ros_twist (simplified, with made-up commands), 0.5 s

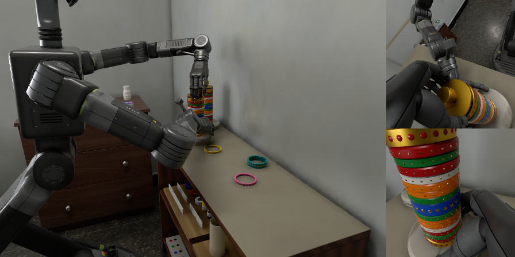R 523 107 45, -2 70 -71, 97 17 15, 96, tips 17 -10 123, 21 105 124, 4 105 125, -13 105 121, -28 102 104. L 527 124 213, 0 0 -100, 51 86 0, 63, tips 18 -10 125, 20 -89 125, 4 -87 125, -13 -81 122, -28 -84 110. Base. Camera 119 -982 475, 32 89 -34, 94 -34 -1

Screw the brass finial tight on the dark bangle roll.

right_twist: {linear: {x: 0.001, y: -0.001, z: 0.000}, angular: {x: 0.00, y: 0.00, z: 0.00}}
right_gripper: {position: 0.096}
right_thumb: {thumb_x: -0.002, thumb_y: -0.001, thumb_z: 0.000}
right_index: {index_x: 0.000, index_y: 0.000, index_z: 0.000}
right_middle: {middle_x: 0.000, middle_y: 0.000, middle_z: 0.000}
right_ring: {ring_x: 0.000, ring_y: 0.000, ring_z: 0.000}
right_little: {little_x: 0.000, little_y: 0.000, little_z: 0.000}
left_twist: {linear: {x: 0.003, y: 0.000, z: 0.001}, angular: {x: -0.01, y: 0.00, z: -0.80}}
left_gripper: {position: 0.049}
left_thumb: {thumb_x: -0.006, thumb_y: 0.000, thumb_z: -0.001}
left_index: {index_x: 0.000, index_y: -0.002, index_z: 0.000}
left_middle: {middle_x: 0.001, middle_y: -0.003, middle_z: 0.000}
left_ring: {ring_x: 0.000, ring_y: 0.003, ring_z: 0.000}
left_little: {little_x: 0.000, little_y: 0.000, little_z: 0.000}
cmd_vel: {linear: {x: 0.000, y: 0.000}, angular: {z: 0.000}}
